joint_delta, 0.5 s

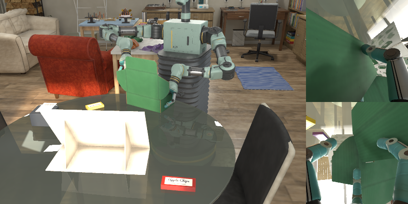R joints 96 58 -102 125 70 -57 12, 538 -186 158, 61 36 -70, -6 91 42, 84, tips 0 -50 146, 43 25 147, -43 25 147. L joints 66 31 -85 112 52 -90 10, 580 76 31, 69 -14 -71, 20 98 0, 5, tips 0 17 146, 6 -4 146, -6 -3 146. Torso joints 267. Base. Camera 2006 712 762, -82 -40 -41, -44 90 -2

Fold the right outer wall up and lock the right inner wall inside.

R472463518515449449653501t500500500i500501500m500500500 L466502492496418525514495t500491496i488508491m513508492 B500500500
